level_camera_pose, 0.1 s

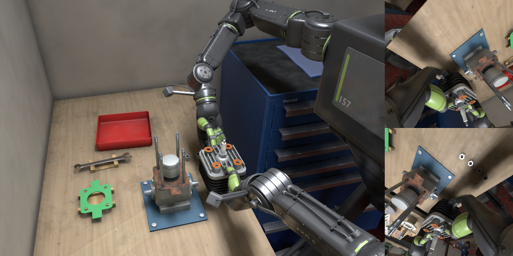R 53 577 723, 25 9 -96, -2 100 9, 55, tips 15 33 122, 25 103 125, 7 104 125, -10 43 56, -22 42 51. L 82 578 620, -24 11 96, -2 -99 10, 59, tips 15 -29 123, 23 -103 124, 6 -104 125, -10 -43 56, -22 -42 51. Base. Camera 706, 0 57 82, 100 0 0
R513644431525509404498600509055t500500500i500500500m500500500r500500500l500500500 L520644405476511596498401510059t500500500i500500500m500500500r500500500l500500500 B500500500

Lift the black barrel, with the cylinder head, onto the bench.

R513652430525510404498599510040t502518493i498481503m499482500r500499500l500499501 L520652405475511596498401510044t506476490i498525503m500519500
